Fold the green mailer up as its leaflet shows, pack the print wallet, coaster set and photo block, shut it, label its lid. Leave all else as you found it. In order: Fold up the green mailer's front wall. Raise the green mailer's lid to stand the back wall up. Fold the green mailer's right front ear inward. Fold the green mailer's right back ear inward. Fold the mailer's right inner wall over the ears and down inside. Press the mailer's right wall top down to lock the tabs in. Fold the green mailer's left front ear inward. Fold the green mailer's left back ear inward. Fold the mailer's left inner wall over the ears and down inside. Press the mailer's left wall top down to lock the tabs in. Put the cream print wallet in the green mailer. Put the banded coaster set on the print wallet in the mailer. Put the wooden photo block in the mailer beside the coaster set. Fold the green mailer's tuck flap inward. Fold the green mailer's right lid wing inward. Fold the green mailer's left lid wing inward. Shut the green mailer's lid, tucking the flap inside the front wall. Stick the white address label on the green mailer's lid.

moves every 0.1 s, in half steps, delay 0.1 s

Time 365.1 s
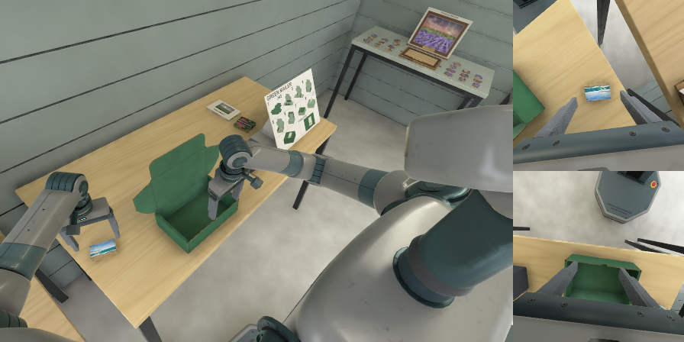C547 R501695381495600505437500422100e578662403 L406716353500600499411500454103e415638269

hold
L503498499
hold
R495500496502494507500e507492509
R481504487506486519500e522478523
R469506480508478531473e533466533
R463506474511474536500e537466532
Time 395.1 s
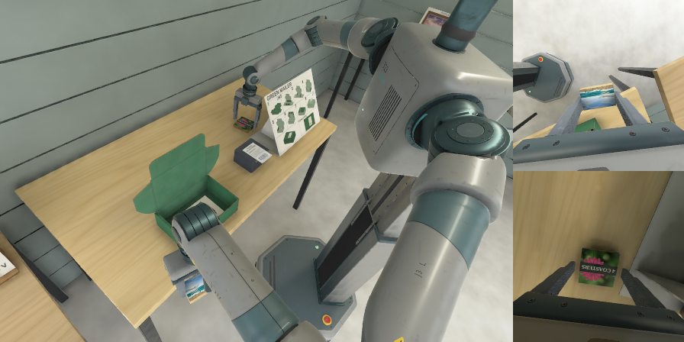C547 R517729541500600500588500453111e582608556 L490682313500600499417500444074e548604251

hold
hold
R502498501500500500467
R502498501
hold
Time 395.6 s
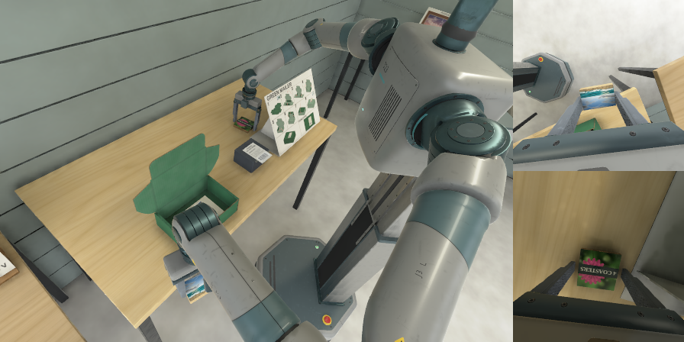C547 R517732541500600500588500453100e582610555 L490682313500600499417500444074e548604251

hold
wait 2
R501464496
R494430492
R476406472
R457406449500502500500
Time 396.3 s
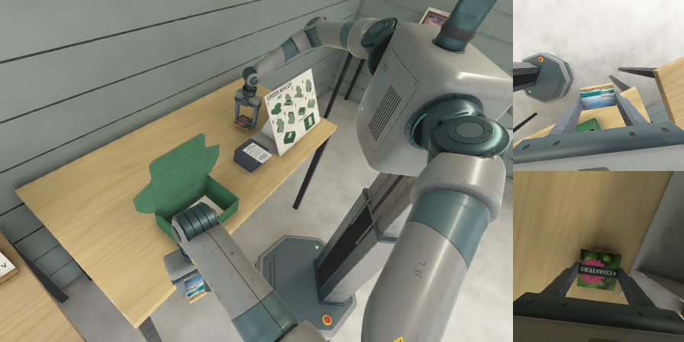C547 R517726540500600500588500453090e583607556 L490682313500600499417500444074e548604251

R443414427
R438422417500504500500
R451432404500504500500
R468438393500506500500
R489446381e455508482
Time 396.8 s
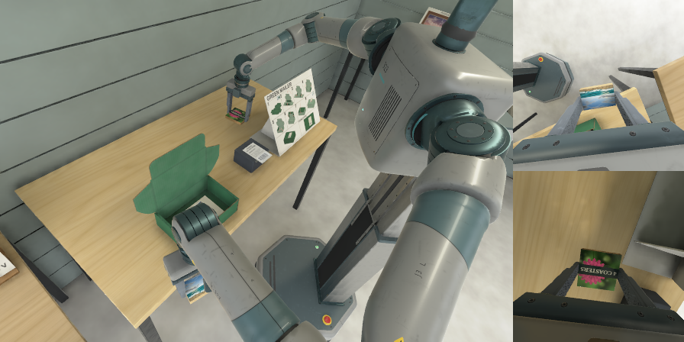C547 R505708525500600500587500451090e577604555 L490682313500600499417500444074e548604252

R507452377500506500500
R520460378
R529464377498506499500
R531468377
R533470376498506499500 L499500502500502500500
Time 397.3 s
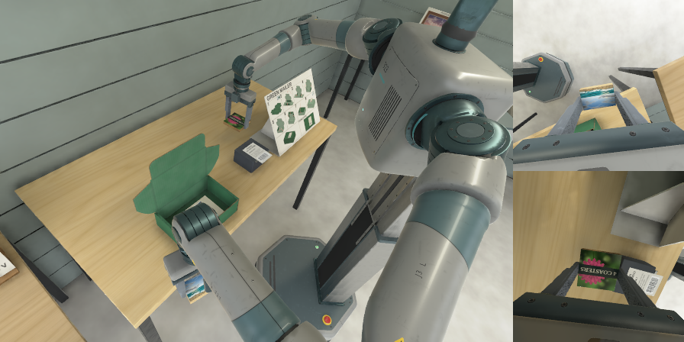C547 R506698498499600500585501448090e569607551 L490682313500600499417500444074e548604251

R535474377 L488504511500512500500
R538476376501506498500 L473510522500524500500
R540482376e436540447 L463514532500534500500
R540486376498504499500 L458516534499538502500
R539490378498504499500 L458516534499538502500
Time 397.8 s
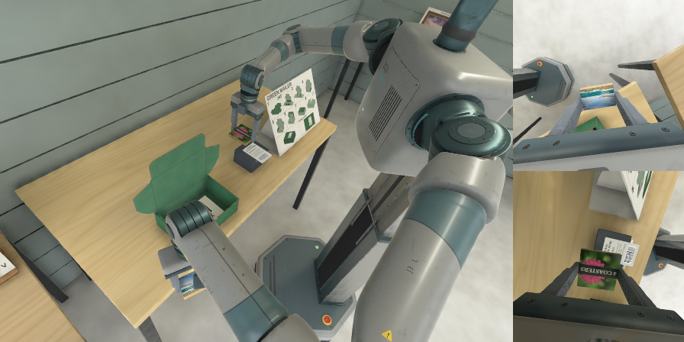C547 R514692470500600501583500444090e558615542 L486684316501600499411501455074e544606255

R538494376498506499500 L458516534501538503500
R523500375500506500500 L458516534502538501500
R505506372500506500500 L458516534500540500500
R478512377 L458516536499540502500
R457518383498504499500 L458516536499538502500
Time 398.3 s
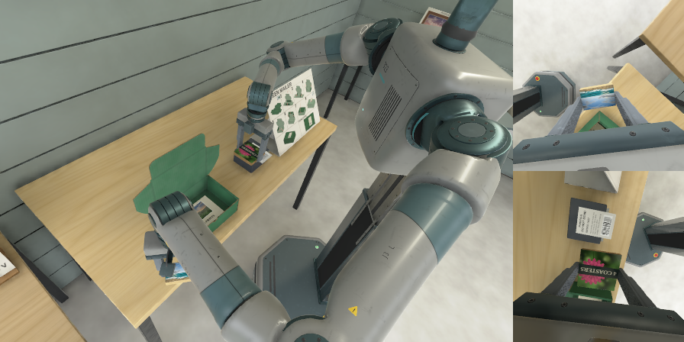C547 R520692442500600500581500441090e543628523 L476688323501600500401501484074e535608264

R438520393498504499500 L458516536499538502500
R427522400499506502500 L459514537500538500500
R418522407499504502500 L459514537501538503500
R415524410e451502400 L459514537501538503500
R414526412e455498401 L458516536501540503500
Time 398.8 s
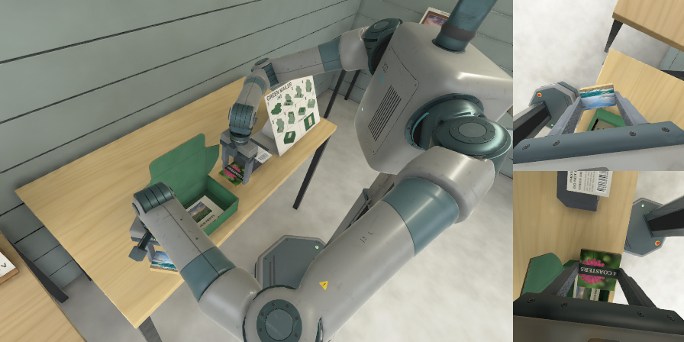C547 R507697417501600500578499438090e529634498 L466693331501600500401501515074e527610274

R416528419e460496403 L458516536500540500500
R427534436 L459516537500538500500
R445536459 L462514535499536502500
R468526482 L474508525499524502500
R486512497
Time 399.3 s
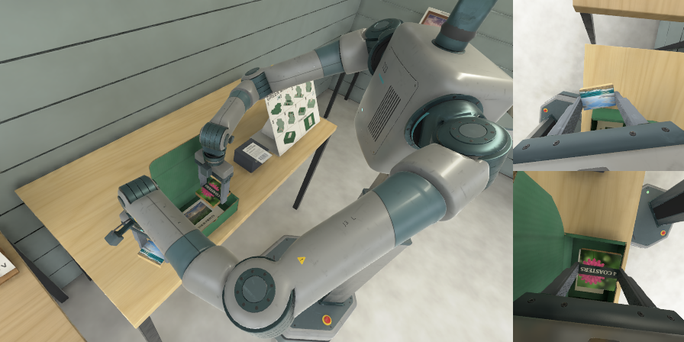C547 R489704400501600500578499438090e522634478 L456697339501600500410501544074e520612285

hold
L504496501
hold
hold
hold
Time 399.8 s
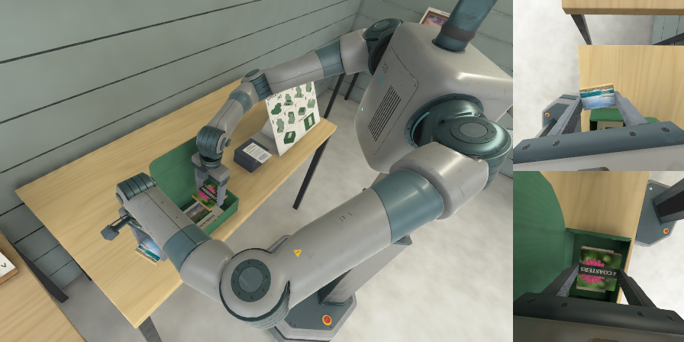C547 R487706399500600500578500438090e522635477 L454697340500600500412500548074e519612287

R501498503
R502498505
hold
hold
hold
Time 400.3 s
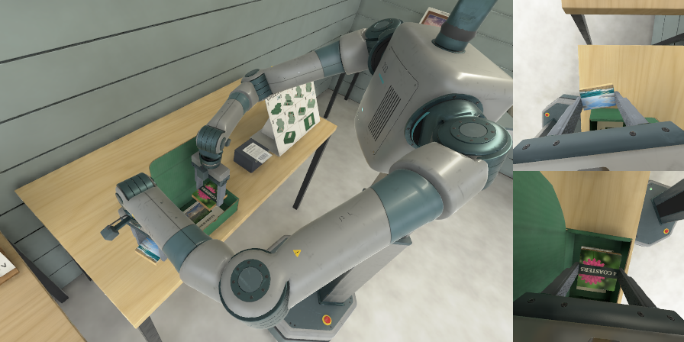C547 R487706400500600500578500438090e522635477 L454698340500600500412500548074e519612287

R496534505500502500500
R492570510
R495590509
R498584506
R501568504
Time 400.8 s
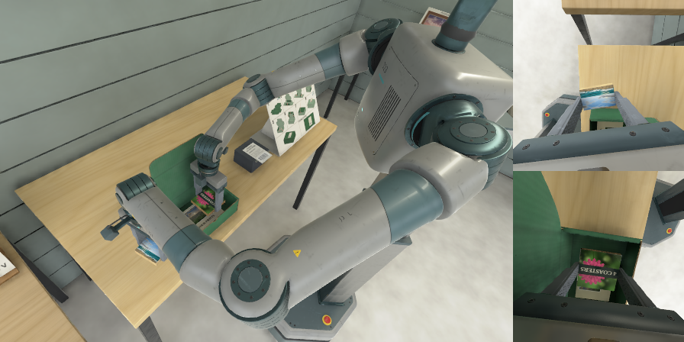C547 R486718401501600500578499437090e524638476 L454698340500600500412500548074e519612287

R503552503
R501528503
R504512501499500502514
hold
hold
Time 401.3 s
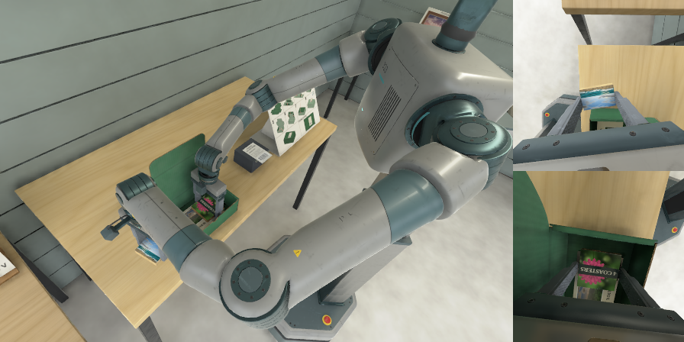C547 R486727401500600500578500437104e527643474 L454698340500600500412500548074e519612287

hold
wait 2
R502454501
R504410501e475462517 L504498506
R510380508 L513500524500502500500
R524382517 L526502545
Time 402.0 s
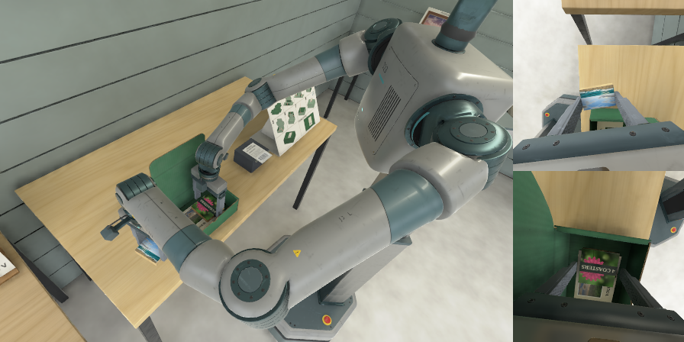C547 R486718401500600500578500437104e524638477 L454698341500600500412500548074e519612288

R546398531 L539506569500506500500
R566412547 L546506584500512500500e485512535
R586430558 L549508594500514500500e485514541
R594440563 L549508594500514500500e483514547
R598444565 L549508594500514500500
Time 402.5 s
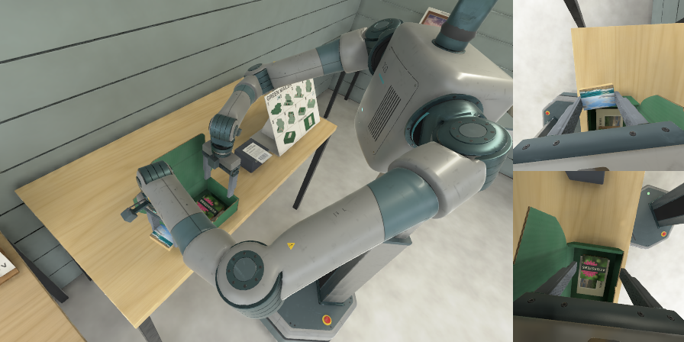C547 R496698408499600499578501437104e525634489 L462699355500600500415500553074e517614292

R598446565 L548510591500514500500
R598446565 L547510589502514501500
R596448564e518466568 L543514583502512501500
R592450563e510450567 L529522568
R584454555 L517528548
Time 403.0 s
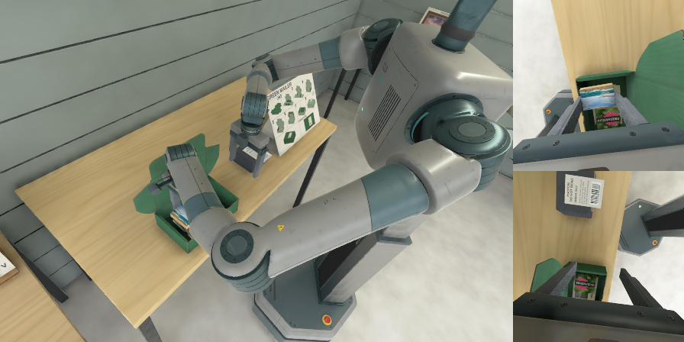C547 R517686422499600499578501437104e531631506 L472702376500600500422500562074e514619303

R557468537 L506522525
R530484517 L503512510500500500500
hold
hold
hold
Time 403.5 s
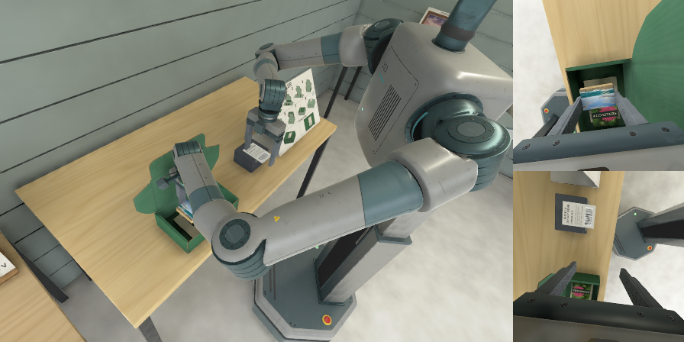C547 R528680430499600499578500437104e533625514 L473707382500600500422500563074e514622309

hold
hold
L503496499
R503500497
hold
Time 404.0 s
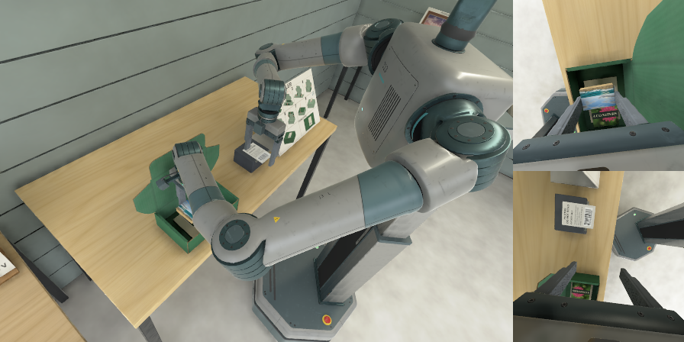C547 R528680430500600500578500437104e533625514 L474707382500600500422500563074e514622309

hold
hold
R504498499 L499532508
L497568516
L499590515
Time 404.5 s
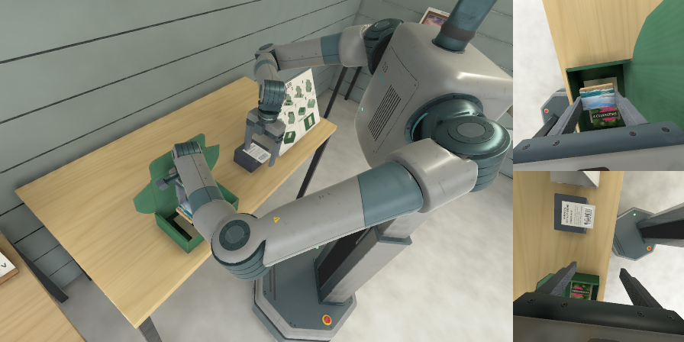C547 R528680430500600500578500437104e533625513 L473708382500600500422500563074e514622309

L499586508
L502570501
L503552497
L501528498
L503512499499500502515
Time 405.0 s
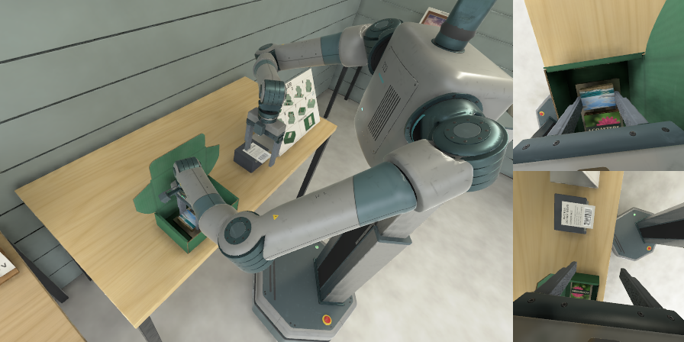C547 R528680430500600500578500437104e533625513 L473726384501600500422500563074e517631316

hold
L502498501500500500500
hold
hold
hold
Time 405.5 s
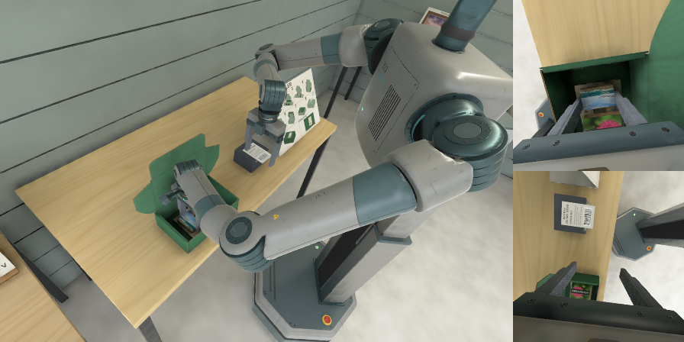C547 R529680430500600500578500437104e533625513 L473727384500600500422500563074e517632317

hold
hold
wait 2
L503452499e488474487
L503406497e478452473
L503372491
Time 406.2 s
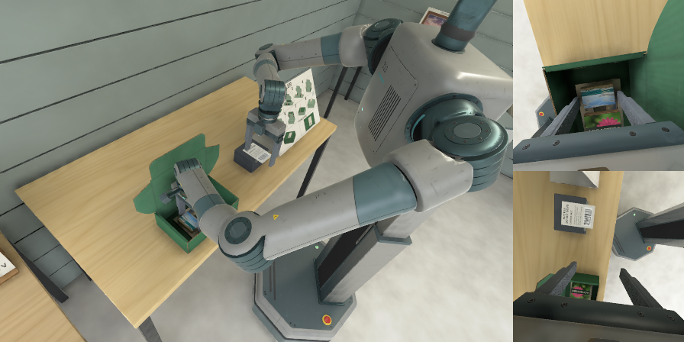C547 R528680430500600500578500437104e533625513 L473723384500600500422500563089e517631316

L509372480
L515376465500494500500
L523382449501488498479
L528388434501484498500
L531392426501482498460
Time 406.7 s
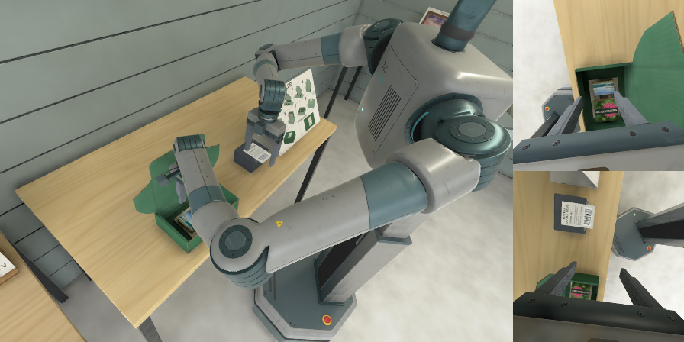C547 R528680430500600500578500437104e533625514 L476693376499600501419499558068e514615300

L531398426499480497462
L528408434499482497500
L520438456499488497500
L510470478
hold
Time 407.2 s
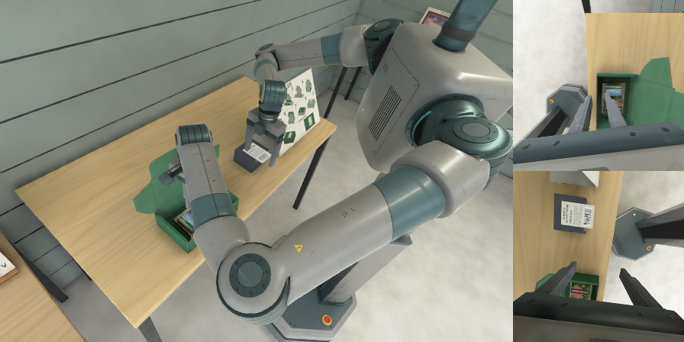C547 R529680430500600500578500437104e533625513 L481676364500600501413499549030e517608287

hold
hold
hold
B499506495
B497515485
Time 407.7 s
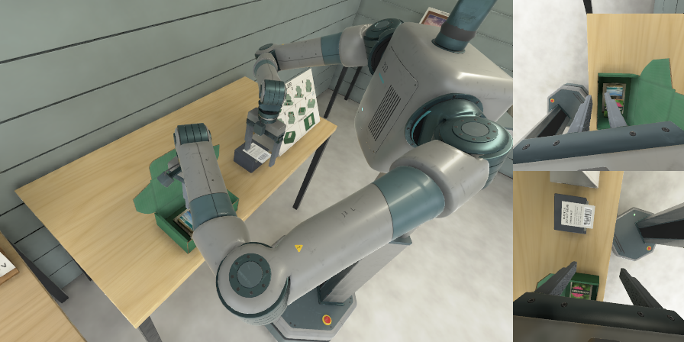C547 R529680430500600500578500437104e533625513 L481676364500600500413500549030e517607287

B494526474
B492536465
L505496491 B491546457
B490553449
B489559443
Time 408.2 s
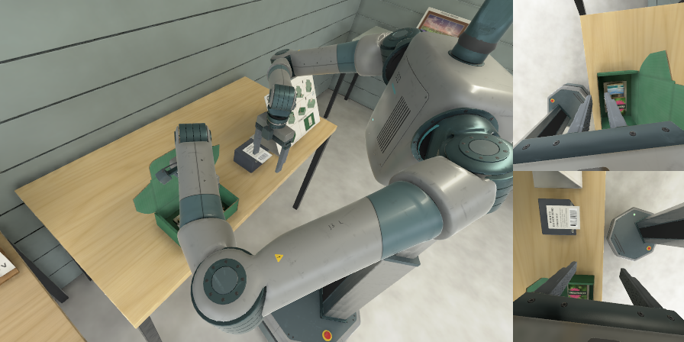C547 R537680423500600499569500428104e548625506 L481676364500600500420500559030e509607283

L500500500 B488563439
B488565437
R501498498 B488564437
B489563438
B489560441
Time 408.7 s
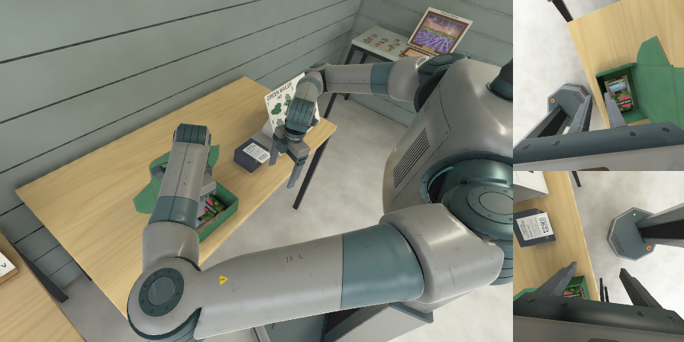C547 R549680408500600500550500414104e579625487 L481676363501600500436500576030e489607278

B489555447
B490547454
B492539462
B494529471
B496519481
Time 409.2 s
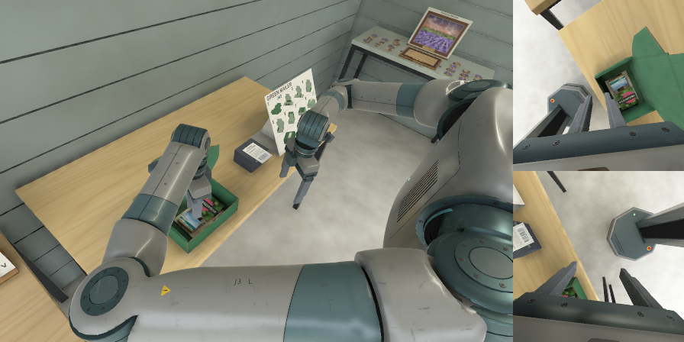C547 R555680394500600500534500406104e600625466 L480676362501600500450500587030e473607278

hold
hold
hold
hold
hold
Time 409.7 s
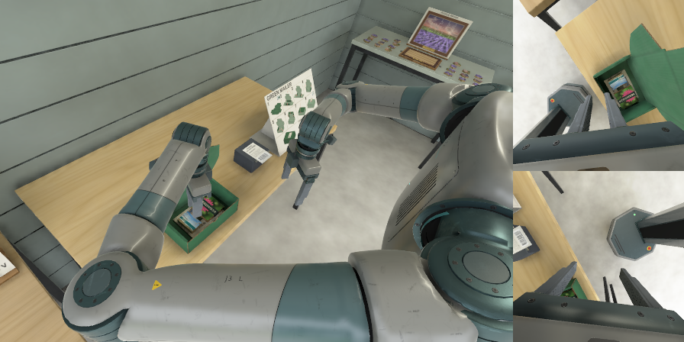C547 R556680394500600500532500405104e604625462 L480676363500600500452500588030e470607278

hold
hold
hold
hold
R474494527492492510500 L489470526507494492500
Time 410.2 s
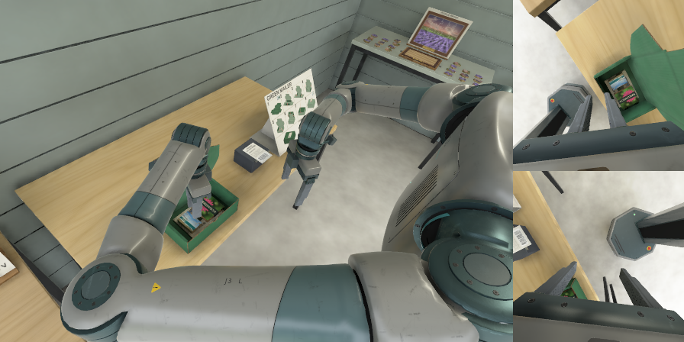C547 R556680393500600500532500405104e604625462 L480676363501600500452500588030e470607278

R444490550486486521500 L476440551515488482500
R421486572482480527500 L464416570521484476500
R416486576479478531500 L464410578523484472500
R412486579478478532500 L461410580525484471500
R411486579480480533495 L461408580525482471494
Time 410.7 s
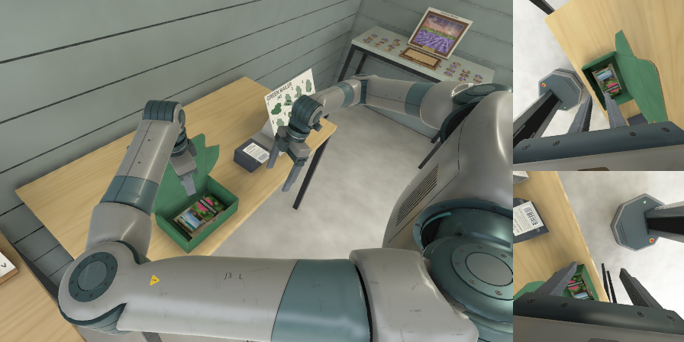C547 R542678405485598487544494411104e615620468 L474662375516598513444498583030e469604281

R411484579480480533500 L460406577525482473500
R411484577480478533492 L461408580525482473493
R411484579480478533500 L457422585525482473500
R412486579480480533491 L455444592527482471492
R411486579478480532500 L455492590525482471500
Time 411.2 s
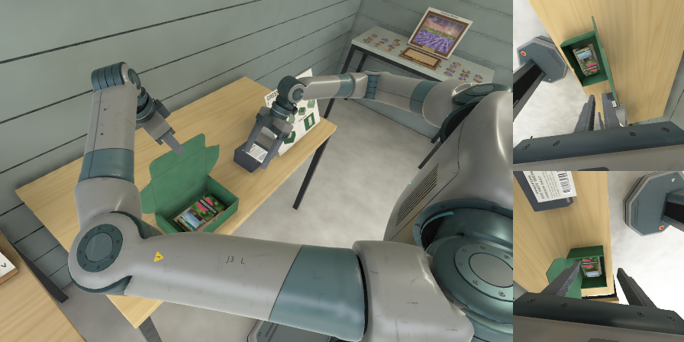C547 R521675423467588467561493421081e625616471 L464643394534588534432497573007e469599290

R411486577478480532492 L462540584525482473493
R411484577480480533500 L480576576521482476500
R415484572480480533500 L498588565520484480500e533556550
R425486562483482530500 L520582552513488488500
R438488550485486524500 L529566538
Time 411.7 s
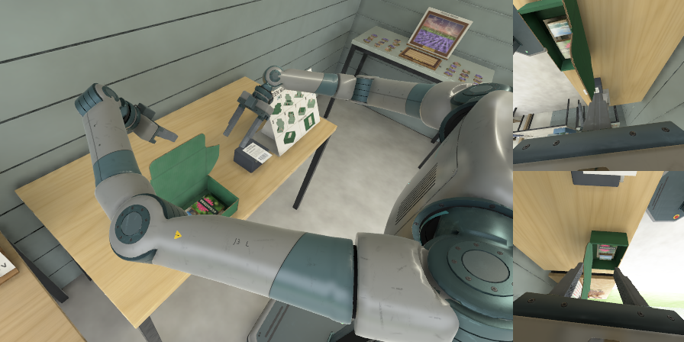C547 R501672441455571446574496433073e618620469 L458653413545572553423501564000e475607305

R462492529 L526540522
R483494511497498508500
R498498499501500503500
R501498496
hold
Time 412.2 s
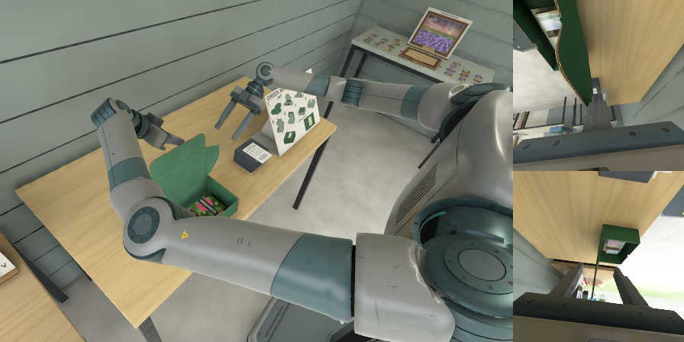C547 R495671446452564440578499437073e610623465 L461660417544571555422500563000e478612307

hold
hold
R499498497 L501498496
hold
L502498494
hold
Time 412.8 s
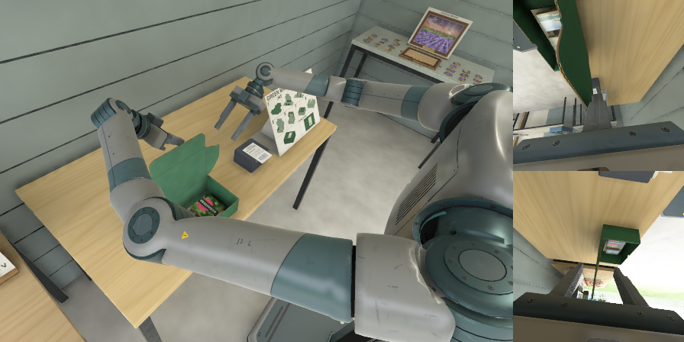C547 R494672447452564440578499437073e610623465 L461661417544571555422500563000e478613307

hold
hold
R482520474
R464544451e454520475
R450564431
R444568429
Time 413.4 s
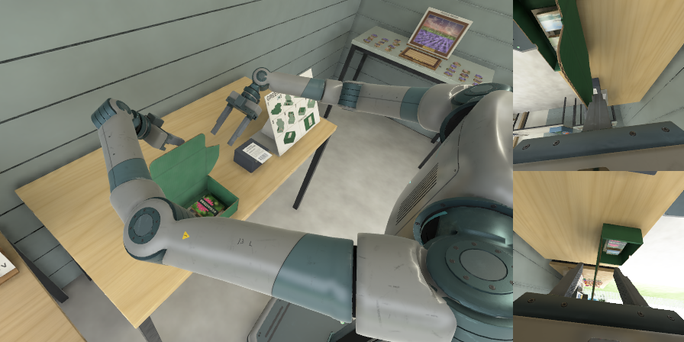C547 R490677441452564440578499437073e607625463 L461661417544571555422500563000e478613307

R444566425
R447560428500500500472
R454552437
R463542449
R478524467
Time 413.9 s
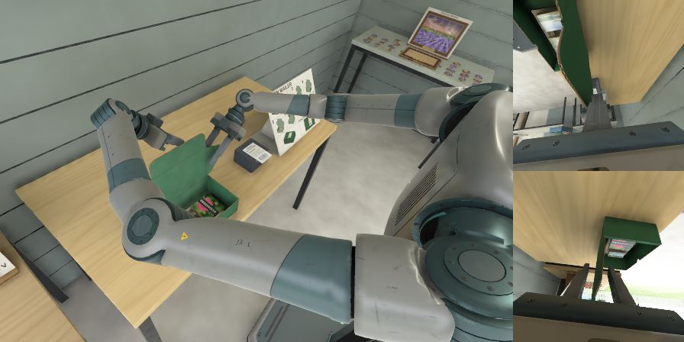C547 R478691426453564439578499438045e595632453 L461661417544571555422500563000e478613307

R491508484
hold
R503498499502500501460
R503498499500500500460
R501498498500500500485
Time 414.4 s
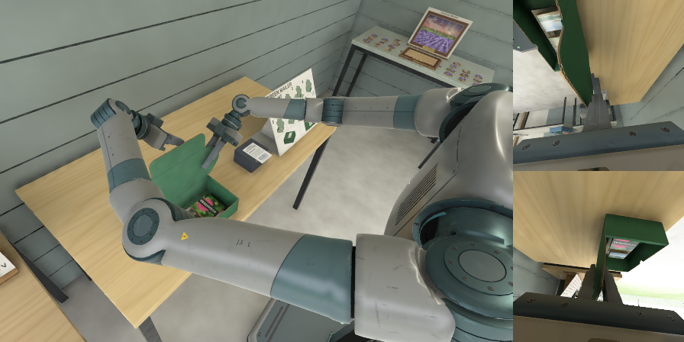C547 R476693423452564440578499438003e592634450 L461661417544571555422500563000e478613307

hold
hold
hold
L515498488
L527498478
L537496467
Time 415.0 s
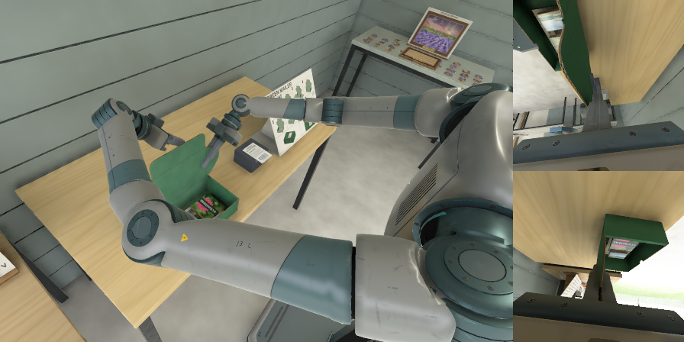C547 R476693423453564439578499438002e591634450 L463661416544571555422500563000e478613306

L541496463
L546502461
L545510463
L544522465502500501500
L542534466504496501500e504530448
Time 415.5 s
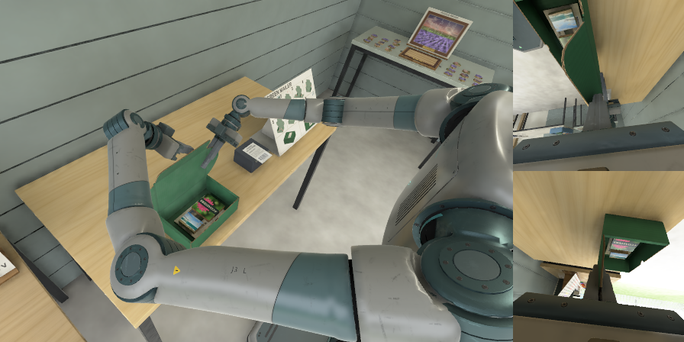C547 R476693422453564439579501439003e592635450 L471662409543571556421499562000e476618294

R501498504498506495500 L536546470506490506500
L528554476509484512500
L519558483512480515500
L512560489512480515500
L503560499512480515500
